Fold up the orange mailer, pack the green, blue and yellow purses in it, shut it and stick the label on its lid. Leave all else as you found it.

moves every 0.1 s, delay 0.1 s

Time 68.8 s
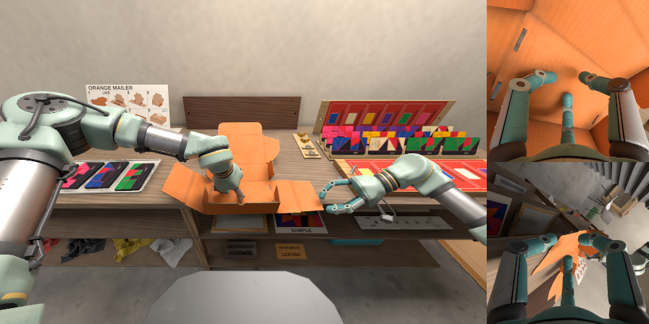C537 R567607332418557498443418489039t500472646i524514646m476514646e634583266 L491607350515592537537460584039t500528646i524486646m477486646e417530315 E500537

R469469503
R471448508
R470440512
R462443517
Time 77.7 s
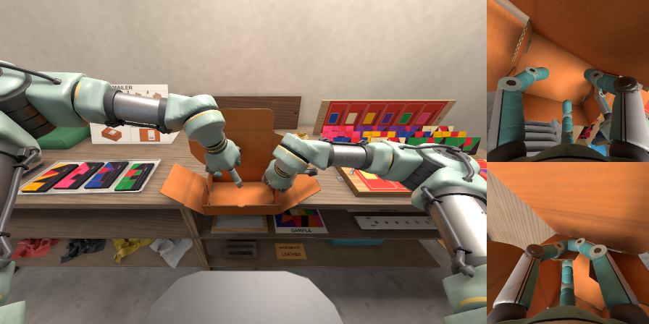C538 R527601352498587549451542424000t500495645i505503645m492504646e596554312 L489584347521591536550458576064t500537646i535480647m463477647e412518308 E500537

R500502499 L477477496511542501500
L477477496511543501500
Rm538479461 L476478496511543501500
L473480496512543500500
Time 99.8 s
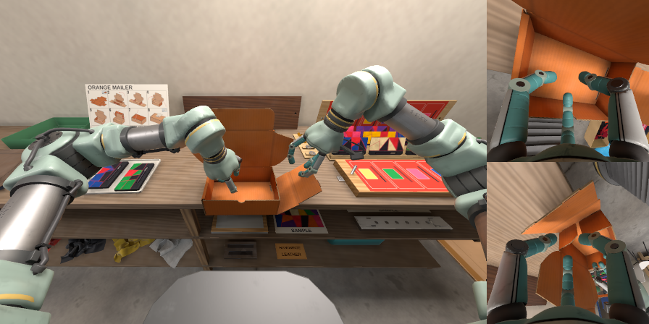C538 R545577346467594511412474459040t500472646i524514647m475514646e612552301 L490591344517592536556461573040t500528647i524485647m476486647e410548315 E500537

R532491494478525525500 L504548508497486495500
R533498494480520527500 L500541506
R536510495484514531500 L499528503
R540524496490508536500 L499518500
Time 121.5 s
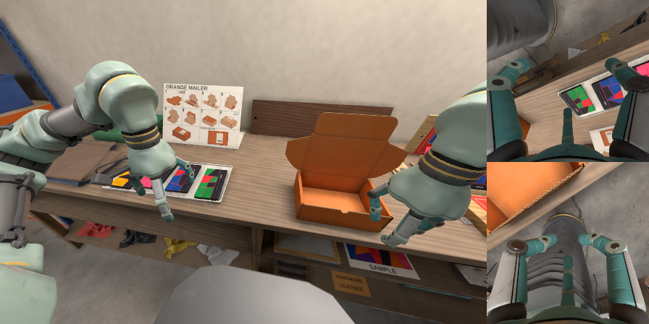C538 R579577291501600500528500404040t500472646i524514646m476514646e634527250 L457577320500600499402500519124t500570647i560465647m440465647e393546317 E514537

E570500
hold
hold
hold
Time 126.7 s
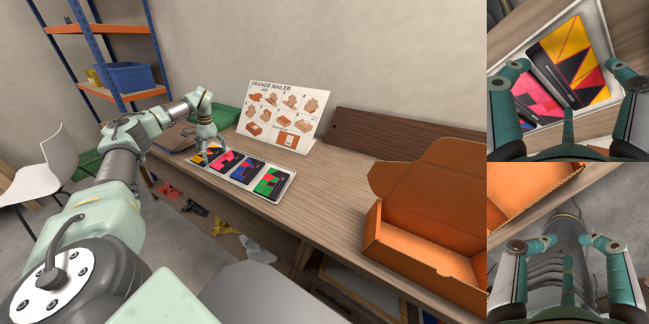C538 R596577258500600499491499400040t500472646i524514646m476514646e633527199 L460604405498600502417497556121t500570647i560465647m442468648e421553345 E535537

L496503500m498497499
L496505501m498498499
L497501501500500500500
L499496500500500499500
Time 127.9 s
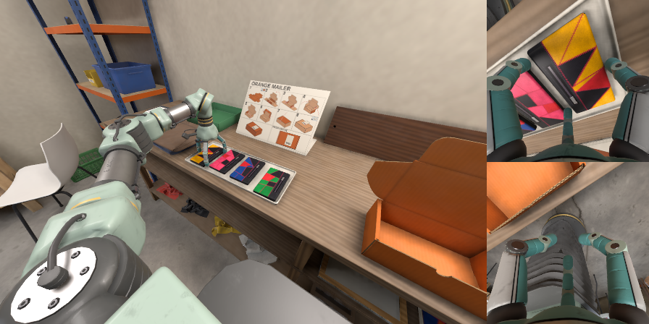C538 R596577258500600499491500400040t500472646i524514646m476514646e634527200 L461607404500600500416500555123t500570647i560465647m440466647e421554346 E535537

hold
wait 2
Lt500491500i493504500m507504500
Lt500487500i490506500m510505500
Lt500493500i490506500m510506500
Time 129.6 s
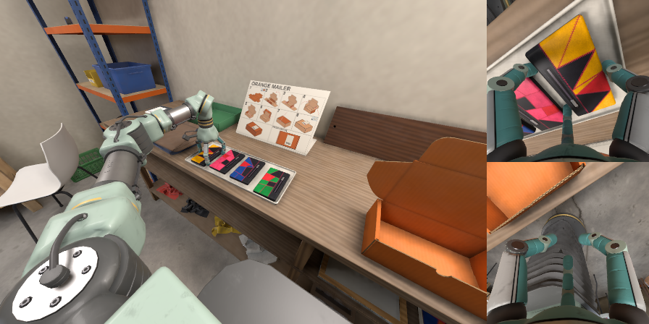C537 R596577258500600499491500400040t500472646i524514646m476514646e634527200 L461608404500600500416500555104t500564646i549470647m450470647e421555346 E535537

L500476499
L500465498t500488501i494511500m505509500
L509464492
L526474483
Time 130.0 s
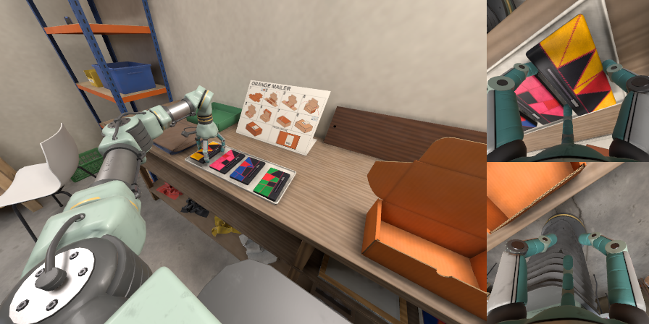C538 R596577258500600499491499400040t500472646i524514646m476514646e634527199 L461603404500600500416500555104t500565646i549471647m450471647e422552346 E535537

L543486474
L554494468
L557497466500499500500i495510500m504508500
L557498465
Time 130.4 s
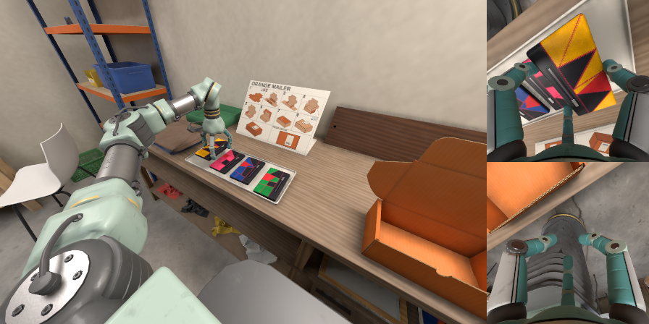C537 R596577258500600499491500400040t500472646i524514646m476514646e634527200 L472596398500600500416500555104t500565646i550472647m450472647e425550347 E535537

L557498465
L557497465
L557497465500499500500m503509500
L557498465
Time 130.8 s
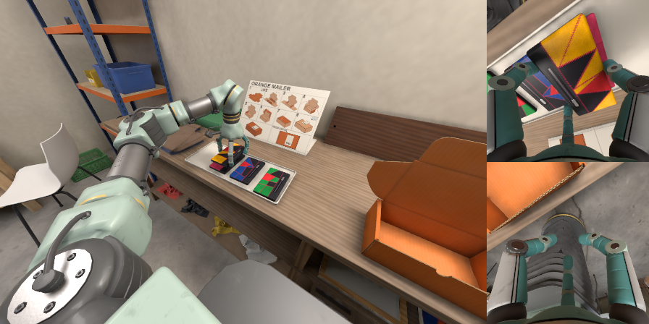C538 R596577258500600499491499400040t500472646i524514646m476514646e633527200 L491596387500600500416500554104t500565646i550472647m450472647e432551350 E535537

L547498470
L530498481
L513498491
hold
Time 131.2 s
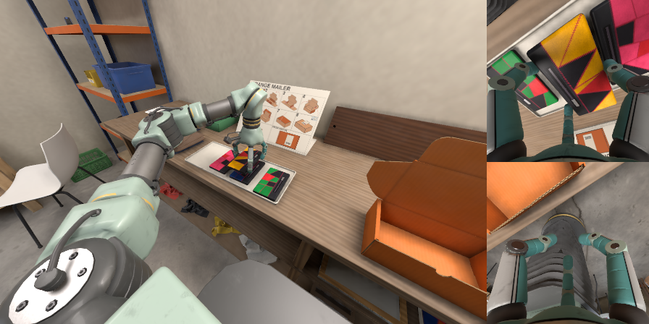C537 R596577258500600499491500400040t500472646i524514646m476514646e633527200 L507596377499600500415499553104t500566646i550472647m450473647e443551352 E535537

hold
L499499499500500499500
hold
hold
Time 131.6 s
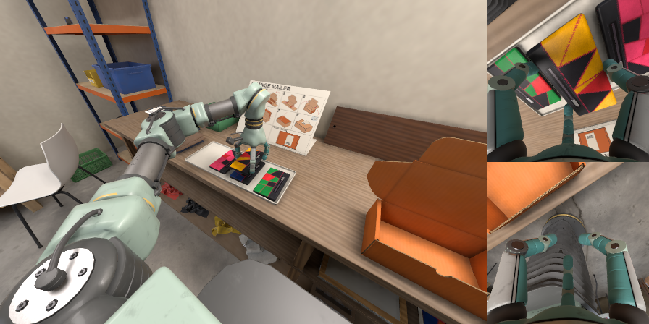C538 R596577258500600500491500400040t500472646i524514646m476514646e633527200 L508596377500600500415500553104t500566646i550472647m450473647e443551352 E535537

L499508499
L499518499
L499524499
L499521500
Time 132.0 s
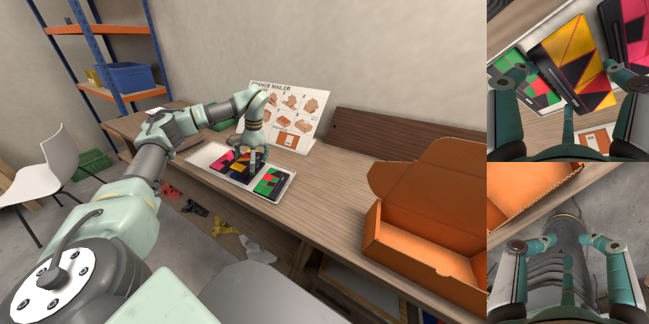C537 R596577258500600500491500400040t500472646i524514646m476514646e633527200 L508598377500600500415500553104t500566646i550472647m450473647e443553352 E535537

L500513500
L500506499
hold
hold
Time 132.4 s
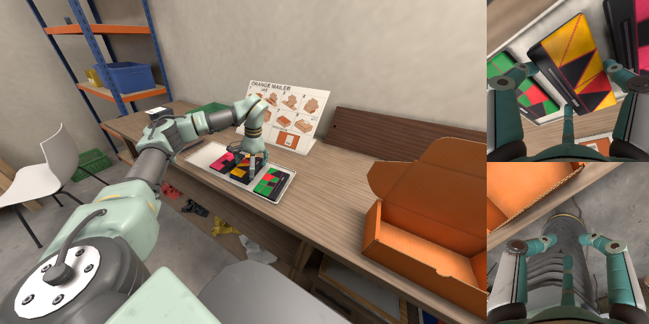C538 R596577258500600499491500400040t500472646i524514646m476514646e633527200 L508604377500600500415500553104t500566646i550472647m450473647e443557352 E535537

hold
Lt500490501i496506500m503505500
Lt500497500i499502500m501502500
Lt500501500i501500500m499500500
Lt500502500i502499500m498499500
Lt500502500i503499500m497499500
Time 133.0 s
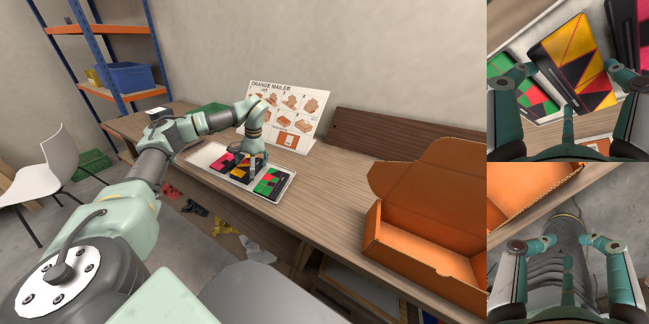C538 R596577258500600500491500400040t500472646i524514646m476514646e633527200 L508604377500600500415500553107t500569646i550471647m449472647e442557352 E535537

Lt500503500i504498500m496498500
Lt500505500i510495500m490494500
Lt500503500i510495499m490494499
Lt500499500i506497499m494496499
Lt500496500m499499499
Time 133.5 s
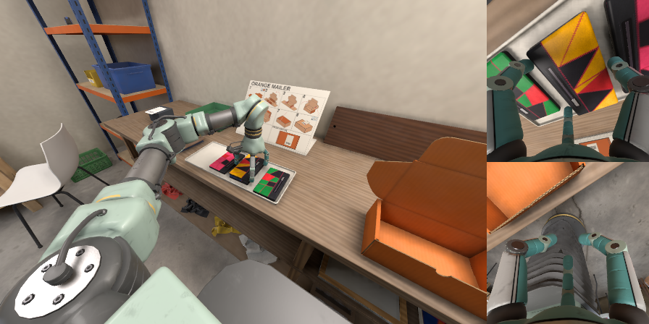C537 R596577258500600500491500400040t500472646i524514646m476514646e633527200 L508604377500600500415500553123t500574646i558466647m441467647e442557352 E535537

Lt500497501
hold
L499500499
L499503499t500499500
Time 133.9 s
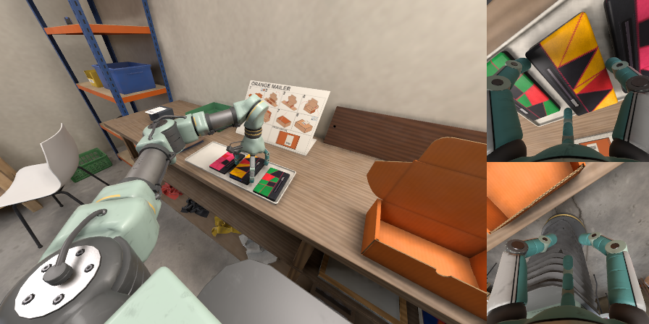C537 R596577258500600500491500400040t500472646i524514646m476514646e633527200 L508604377500600500415500553123t500571647i560466646m440466646e442557352 E535537

L499507499
L500509499
L500509499
hold
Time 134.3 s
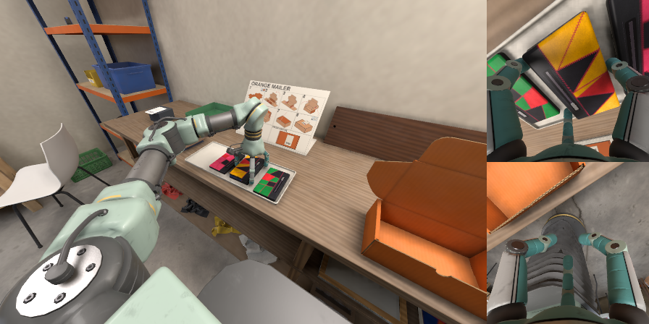C537 R596577258500600500491500400040t500472646i524514646m476514646e633527200 L508607377500600500415500553123t500570647i560466646m440466646e442558352 E535537

hold
hold
Lt500499500
L499499499
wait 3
L499499499
hold
hold
Lt500492500i492504500m508504500
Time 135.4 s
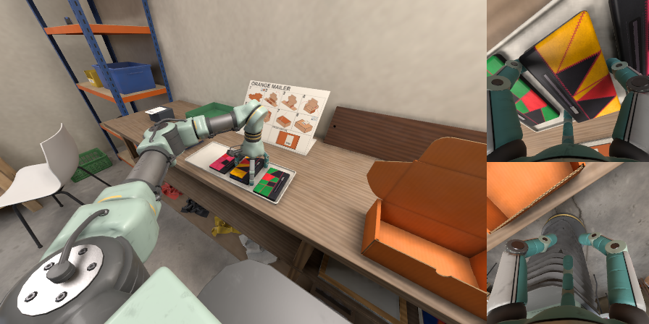C537 R596577258500600500491500400040t500472646i524514646m476514646e633527200 L508608377500600500415500553123t500569647i560465646m440466646e442559352 E535537

Lt500488500i489506500m511506500
Lt500497500i489506500m506503500
Lt500499501i498503501m502503501
Lt500495502i496505502m506506502
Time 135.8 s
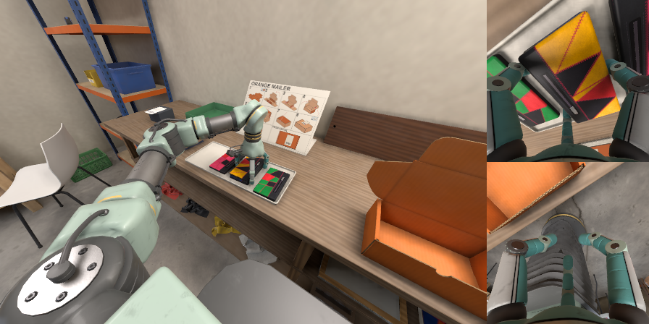C538 R596577258500600500491500400040t500472646i524514646m476514646e633527200 L508608377500600500415500553113t500567646i553468646m445467646e442559352 E535537

Lt500488502i492507502m511509502
Lt500487501i490508501m512509501
Lt500485500i489509500m511510500
Li490510500
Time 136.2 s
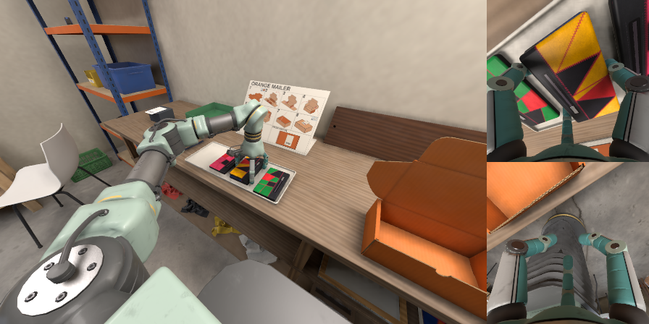C537 R596577258500600500491500400040t500472646i524514646m476514646e633527200 L508608377500600500415500553108t500566647i551469647m449469647e442559352 E535537

Lt500488501m508511500
Lt500488501i492510500
hold
L499496499
L499488499i494510500m506511500
L499478499
L500466499
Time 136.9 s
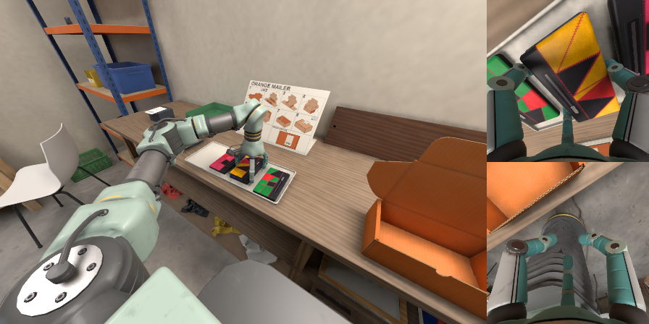C538 R596577258500600499491499400040t500472646i524514646m476514646e633527200 L507607377500600500415500553106t500566647i550470647m450470647e442559352 E535537

L507465493
L520472483i496510500m506510500
L534484471
L543492464
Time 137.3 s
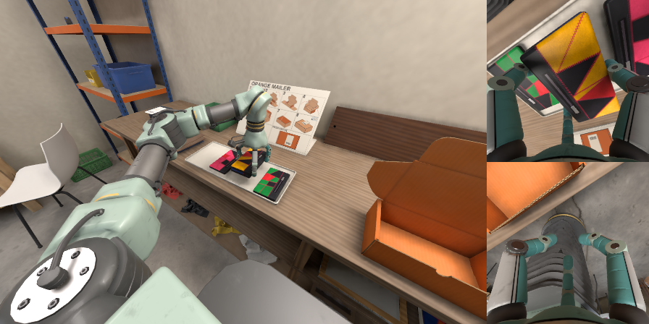C537 R596577258500600500491500400040t500472646i524514646m476514646e633527200 L511597374500600500415500553105t500566647i550471647m450471647e444553352 E535537

L547496460m505511500
L548497459
L540497465
L525498478
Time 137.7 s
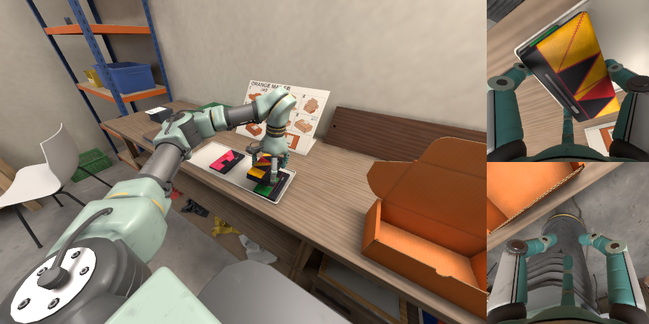C538 R596577258500600499491500400040t500472646i524514646m476514646e633527200 L526596362500600500415500553105t500566647i550471647m450471647e456552353 E535537

L510498490
hold
hold
hold
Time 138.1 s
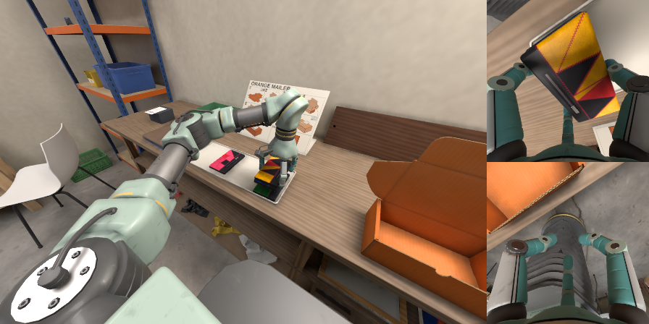C537 R596577258500600500491500400040t500472646i524514646m476514646e633527200 L530596358500600500415500553105t500566647i550471647m450471647e462553353 E535537

L500509499
L500518499
L499524499
L499521500
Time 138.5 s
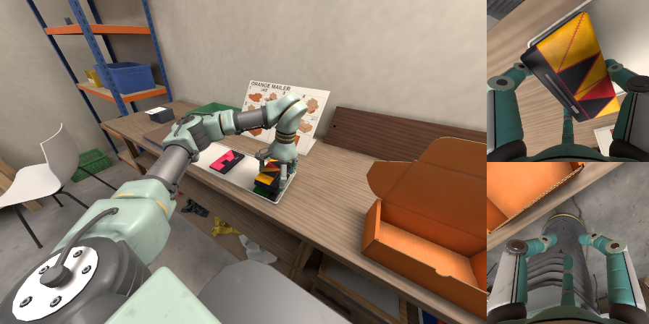C537 R596577258500600500491500400040t500472646i524514646m476514646e633527200 L531599358500600500415500553105t500566647i550471647m450471647e462554353 E535537

L499513500
L499506499
hold
hold
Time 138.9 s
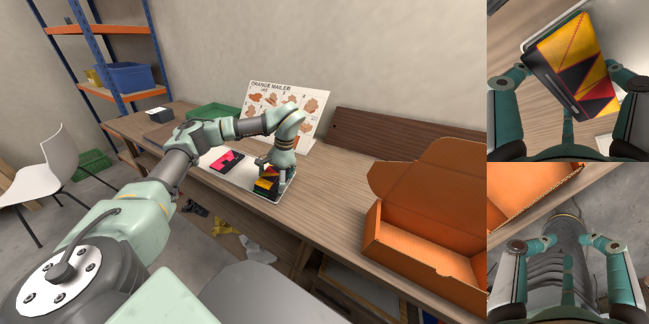C538 R596577258500600500491500400040t500472646i524514646m476514646e633527200 L531604358500600500415500553105t500566647i550471647m450471647e461558353 E535537

hold
Lt500490501i497506500m504506500
Lt500497500i499502500m501502500
Lt500501500i501500500m499500500
Lt500502500i502499500m498499500
Lt500503500i503499500m497499500
Lt500503500i504498500m496498500
Lt500504500i510495500m491496500
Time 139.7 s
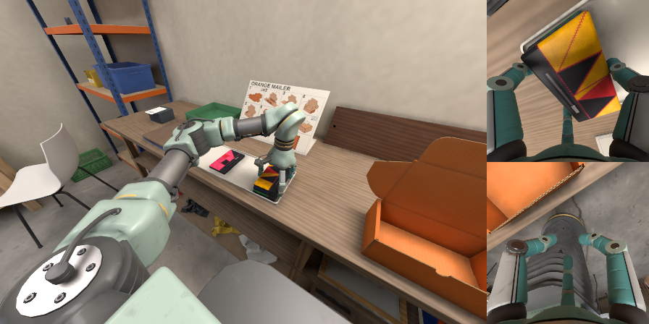C537 R596577258500600500491500400040t500472646i524514646m476514646e633527200 L531604358500600500415500553112t500571646i552469647m448469647e461559353 E535537

Lt500502500
Lt500498500i505497499m495497499
hold
Lt500497500
hold
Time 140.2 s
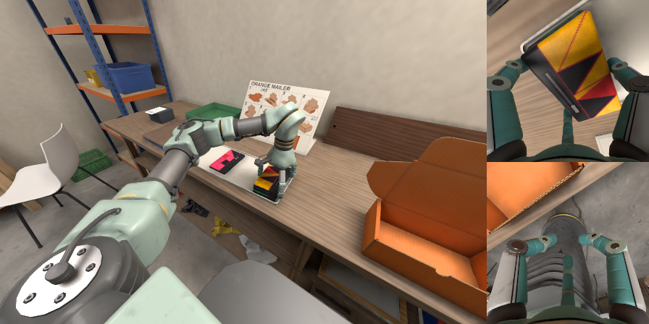C537 R596577258500600500491500400040t500472646i524514646m476514646e633527200 L531604358500600500415500553123t500571646i560465646m440465647e461558353 E535537

L499500499
L499502499t500499501
L498504500
L495504502500501500500t500498501
L491503504500502500500
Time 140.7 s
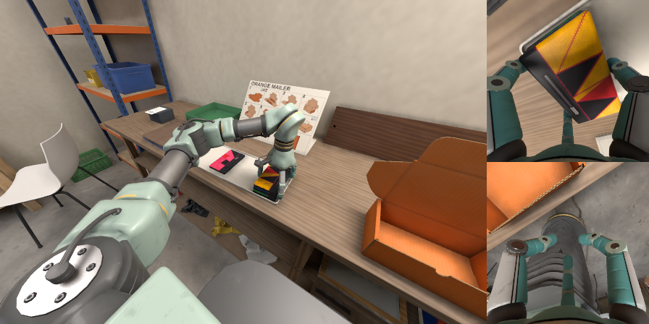C537 R596577258500600500491500400040t500472646i524514646m476514646e633527200 L530605358500600500415500553123t500570647i560465646m440465647e461559353 E535537

L491504504t500499500
L493507503t500500499
hold
L499504500t500501500i500501501m500501500
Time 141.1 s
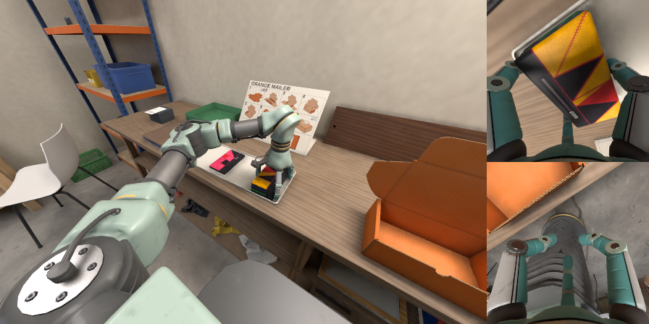C537 R596577258500600500491500400040t500472646i524514646m476514646e633527200 L528607359500600500416500555123t500569647i560464646m440465646e459560353 E535537

hold
Li500502501
Li500501500
hold
Lt500492500i493504500m508505500
Lt500488500i490506500m511506500
Lt500493500i490506500m500501500
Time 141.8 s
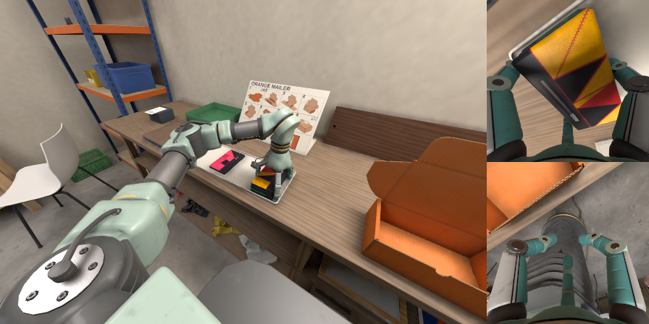C537 R596577258500600500491500400040t500472646i524514646m476514646e633527200 L528608359500600500416500555121t500569647i560466647m441466646e459561353 E535537

Lt500501500i500501500m501502500
Lt500497501i497504501m506506501
Lt500492501i492507501m513509501
Lt500488501i488509501m514510501
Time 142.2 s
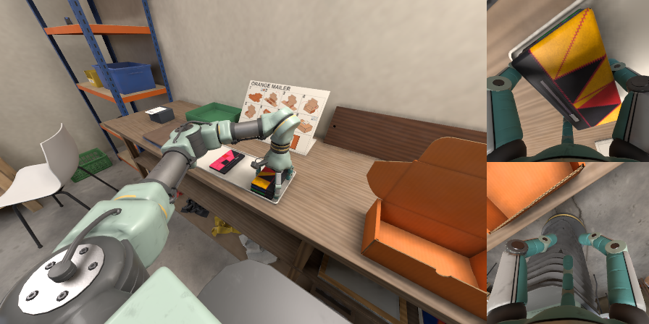C537 R596577258500600500491500400040t500472646i524514646m476514646e633527200 L528608359500600500416500555114t500568647i555467647m446468646e459561353 E535537

Lm511508501
Lt500485501i489509500m509509500
Lt500487501i492509500m508510500
hold
Lt500487501i494510501m507511500
hold
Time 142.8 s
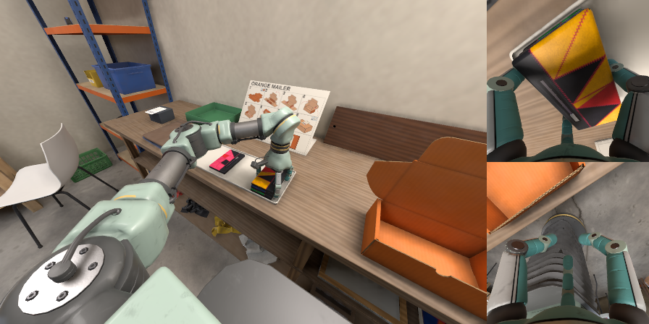C537 R596577258500600500491500400040t500472646i524514646m476514646e633527200 L528608359500600500416500555105t500566647i549469647m451469647e459561353 E535537

hold
L499495499i495510500m506511500
L499488499
L499476499
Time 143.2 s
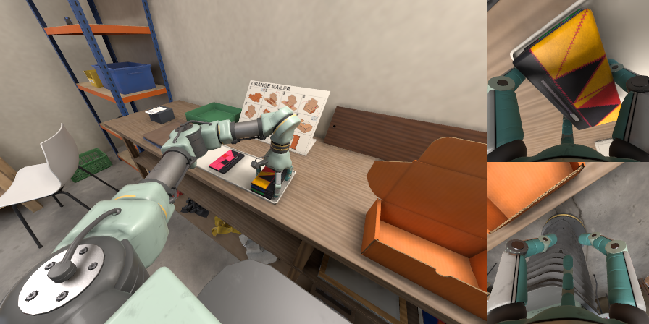C537 R596577258500600500491500400040t500472646i524514646m476514646e633527200 L528608359500600500416500555105t500567647i550470647m451471647e459561353 E535537

L499465499i496510500m505511500
L498455493e506475500
L497449483500499500500
L498452474500504500500
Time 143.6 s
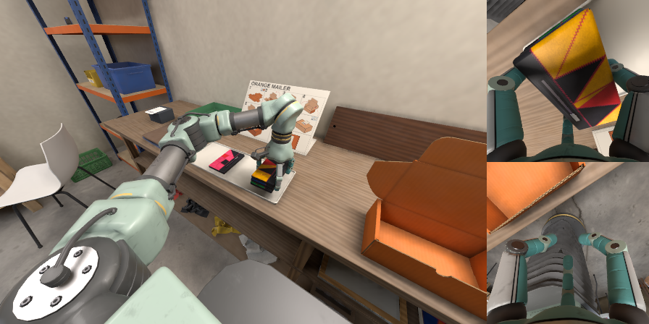C538 R596577258500600500491500400040t500472646i524514646m476514646e633527200 L528597358500600500416500555105t500567646i550471647m451471647e459555353 E535537

L503463470500515500500i497510500m504511500
L508476471500527500500
L512486473500536500500
L514490474500540500500
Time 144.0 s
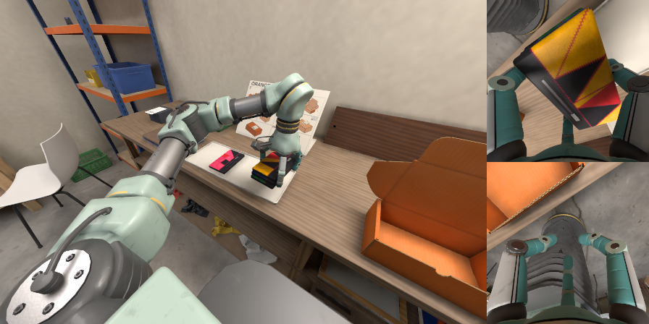C537 R596577258500600500491500400040t500472646i524514646m476514646e633527200 L529586350500600500427500568105t500567646i550472647m451472647e461547353 E535537

L515491474500541500500
L515491474500541500500
L516491474500541500500
L515491475500541500500
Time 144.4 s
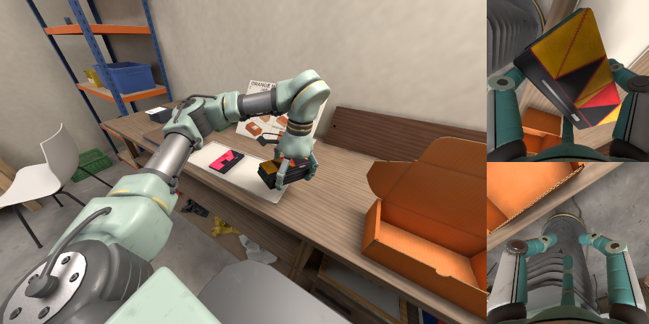C537 R596577258500600499491500400040t500472646i524514646m476514646e633527200 L534583341500600500466500594105t500567646i550472647m451472647e466542352 E535537

L516491475500541500500
L515491475500541500500
L515491474500541500500
L515491475500541500500
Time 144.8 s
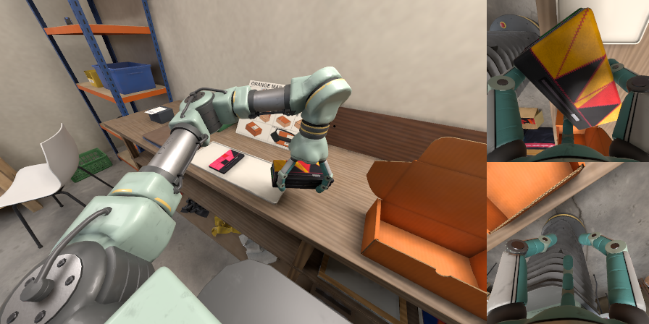C537 R596577258500600500491500400040t500472646i524514646m476514646e633527200 L540581333500600500512500599105t500567646i550472647m451472647e473538350 E535537

L515491475500541499500
L512492479500534499500
L507495486500522499500
hold
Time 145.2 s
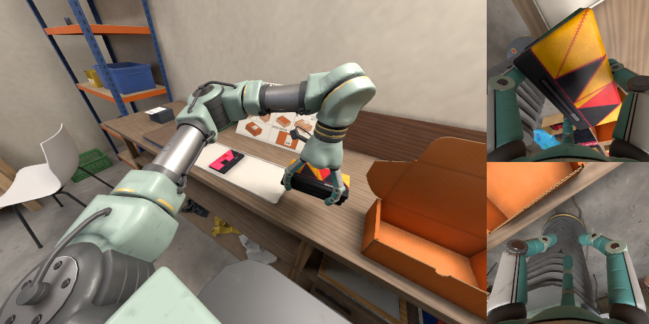C537 R596577258500600500491500400040t500472646i524514646m476514646e633527200 L545579326500600500553500585105t500567646i550472647m451472647e479534348 E535537

hold
hold
L499498500
hold
B499493500
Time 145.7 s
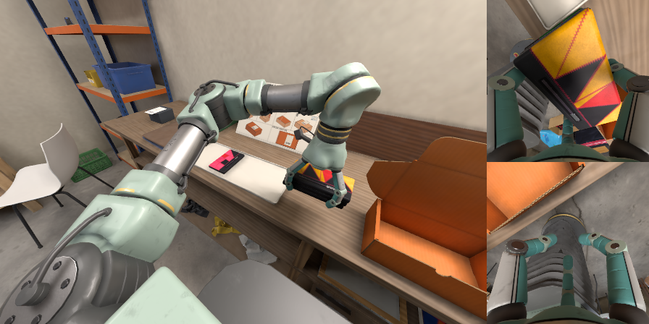C537 R596577258500600500491500400040t500472646i524514646m476514646e633527200 L545579325500600500557500582105t500567646i550472647m451472647e480533347 E535537

B498481499
B496466499
B495454498
B494444497
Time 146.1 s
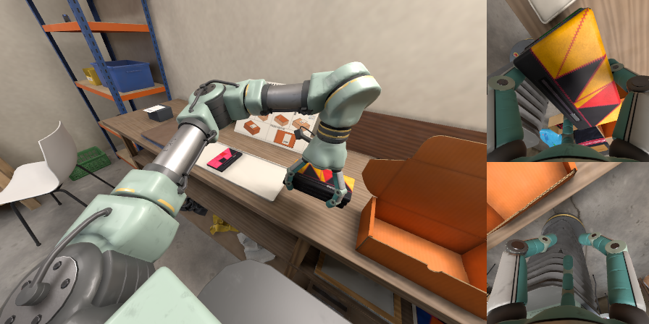C538 R596577257501600499491499400040t500472646i524514646m476514646e635527198 L546578325501600499557500582105t500567646i550472647m451472647e482533346 E535537

B493439497
B493437497
L497499501500500500500 B493440497
B494445497
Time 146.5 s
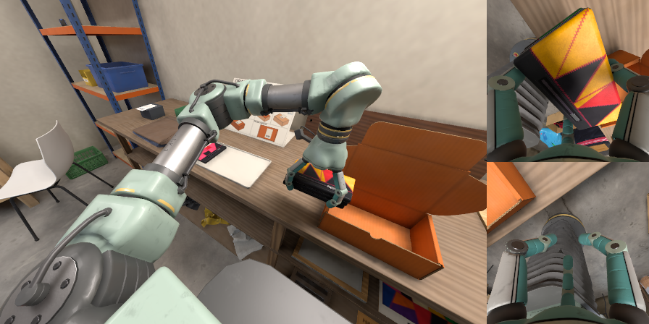C537 R596578258500600500491500400040t500472646i524514646m476514646e633527200 L545578325500600500557500582105t500567646i550472647m451472647e479533348 E535537

B495454498
B496466499
B497480499
hold
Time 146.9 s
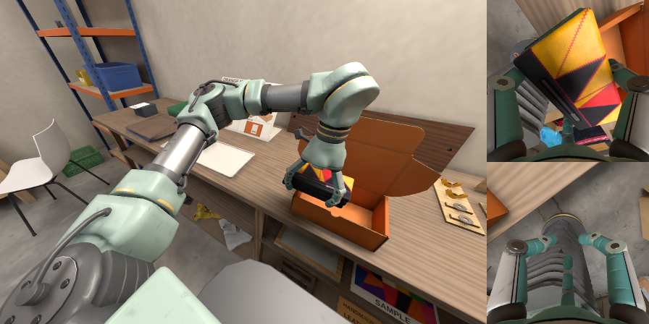C537 R595578259500600500491500400040t500472646i524514646m476514646e632527201 L545578326500600500557500582105t500567646i550472647m451472647e478533349 E535537

hold
hold
hold
hold
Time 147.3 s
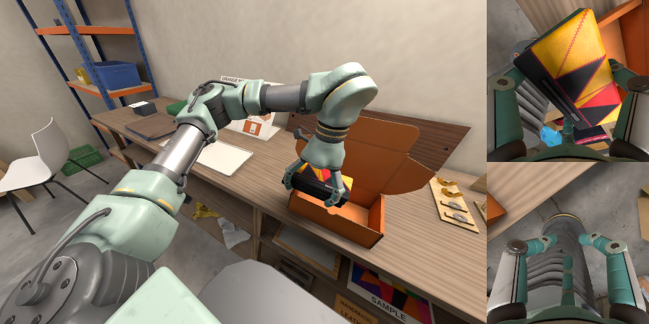C538 R596577258501600499492499400040t500472646i524514646m476514646e633527200 L545579325500600500557500582105t500567646i550472647m451472647e480533347 E535537

hold
hold
hold
hold
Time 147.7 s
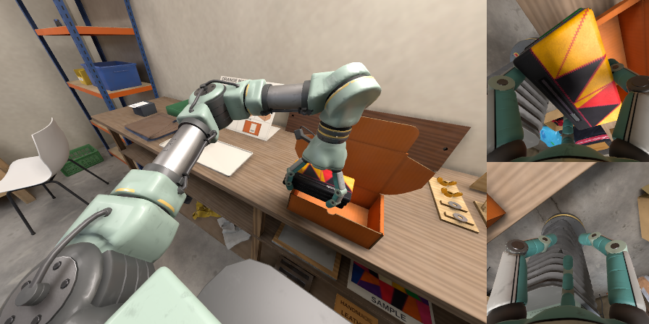C537 R596578258500600500491500400040t500472646i524514646m476514646e633527200 L545578325500600500557500582105t500567646i550472647m451472647e480533348 E535537

E494500
E473500
E441500
E408500
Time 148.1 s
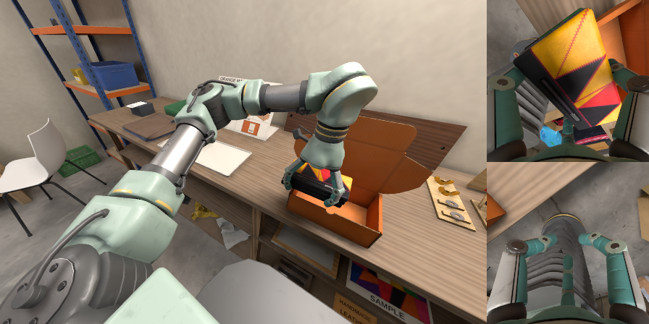C537 R595577260500600500494500400040t500472646i524514646m476514646e634527203 L543578326500600500555500584105t500567646i550472647m451472647e477533347 E533537

E389500
E390500
E413500
hold
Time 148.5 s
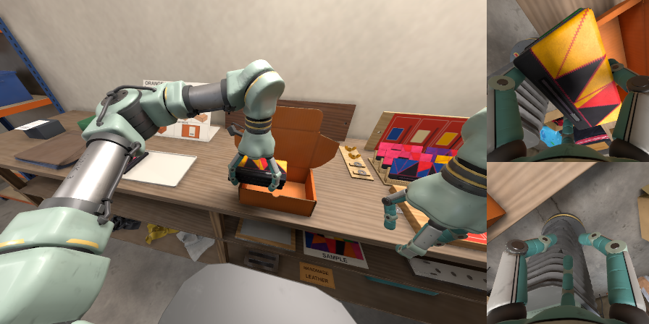C538 R575577295500600500533500406040t500472646i524514646m476514646e633527257 L501578335500600500518500598105t500567646i550472647m451472647e433533329 E511537

hold
hold
hold
hold
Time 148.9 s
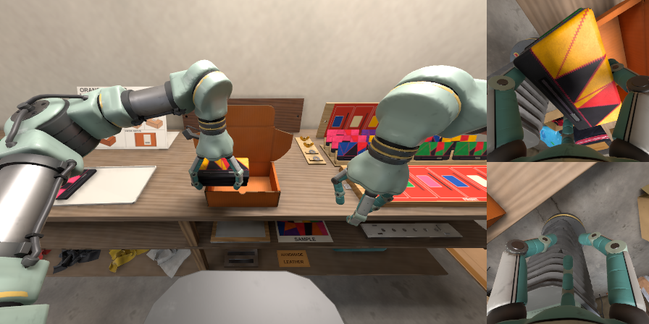C538 R562577307500600500549500413040t500472646i524514646m476514646e625527280 L482578334500600500500500600105t500567646i550472647m451472647e416533315 E500537

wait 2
L522498502
L542500508
L551507519
L542516529
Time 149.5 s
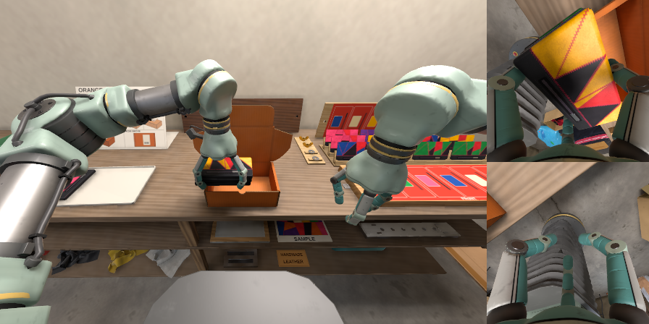C538 R562577308501600500550500413040t500472646i524514646m476514646e626527281 L487578335500600500500500600105t500567646i550472647m451472647e421532317 E500537

R500499499 L524527535
L509535534
L500541525
L498544514
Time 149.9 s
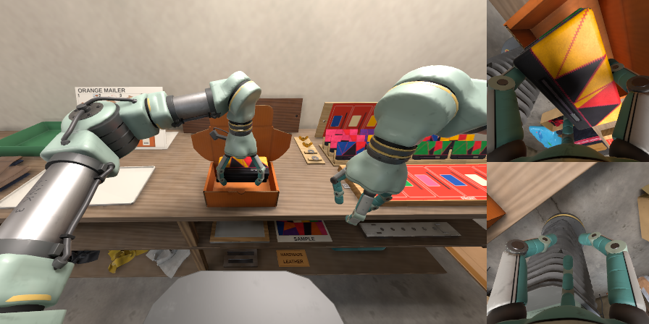C538 R561577308500600500550500413040t500472646i524514646m476514646e625527281 L498586345500600499500501600105t500567646i550472647m451472647e432536320 E500537

L499543505
L500540500
L499533499
L499526499
